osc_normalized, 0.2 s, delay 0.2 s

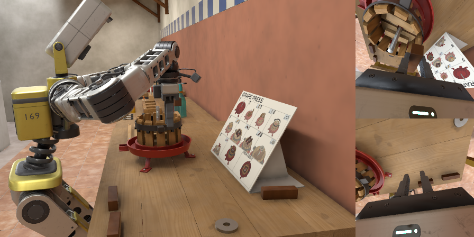R 321 -331 233, -1 0 -100, -24 -97 0, 28. L 458 -3 257, 0 -42 -91, 100 0 0, 27. Base. Camera -2 -1181 445, 37 90 -22, 92 -39 -3

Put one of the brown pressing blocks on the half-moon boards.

[0.000, 0.000, 0.000, 0.000, 0.000, 0.000, 0.49, -0.034, -0.009, -0.240, 0.004, -0.008, -0.049, 1.00, 0.000, 0.000, 0.000]
